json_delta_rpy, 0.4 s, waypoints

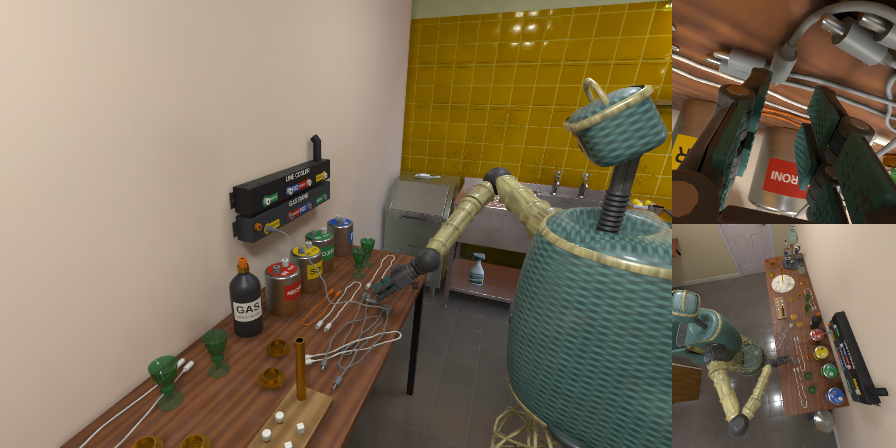R 648 -250 63, 72 22 -66, -29 96 0, 30. Base. Camera 256 916 804, 42 -84 -35, -89 -45 1

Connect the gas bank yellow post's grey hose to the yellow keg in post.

{"arm": {"position": {"x": 2.8, "y": 2.9, "z": -4.8}, "rotation": {"roll": 0.8, "pitch": -1.6, "yaw": -0.4}}}
